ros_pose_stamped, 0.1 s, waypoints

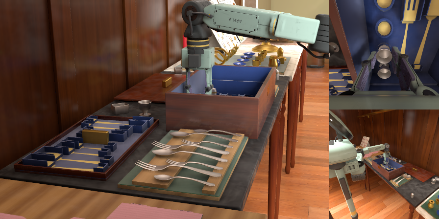R 699 281 847, 0 0 -100, -100 -6 0, 38. Base. Camera 279 1524 1197, 37 -88 -28, -92 -38 -2
pose: {position: {x: 0.6986, y: 0.2808, z: 0.8467}, orientation: {x: -0.729, y: 0.684, z: 0.001, w: 0.000}}
gripper: {position: 0.0381}
base: {forward: 0.0000, left: 0.0000, turn_left: 0.000}

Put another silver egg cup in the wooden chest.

pose: {position: {x: 0.6985, y: 0.2810, z: 0.8415}, orientation: {x: -0.733, y: 0.681, z: 0.000, w: 0.000}}
gripper: {position: 0.0341}
